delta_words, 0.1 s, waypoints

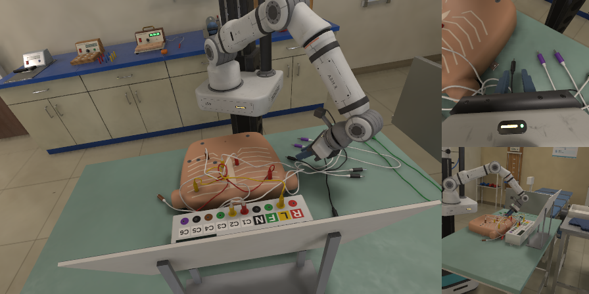R 198 549 616, -51 73 45, 67 1 74, 27. Base. Camera 1374, -9 62 78, 99 14 0

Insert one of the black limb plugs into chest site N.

R left 23 down 15 away 15 tipnear 5 cw 7 tipright 5 B499500501
